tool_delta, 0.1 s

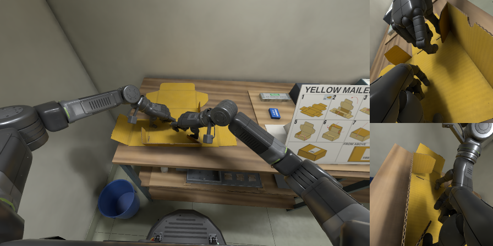R -3 543 365, -14 99 6, -92 -16 36, 30, tips 15 16 107, 16 78 108, 6 44 74, -10 40 66, -22 39 60. L -100 574 432, 3 100 1, -99 3 -10, 38, tips 16 -11 113, 15 -84 116, 6 -44 74, -10 -40 66, -22 -39 60. Base. Head 2 50. Camera 1401, 0 79 62, 100 0 0

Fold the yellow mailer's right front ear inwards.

R515504507501502493501t500500500i500500500m500500500r500500500l500500500 L504502519497501500507t498501501i500489503m500500500r500500500l501500500 B500500500
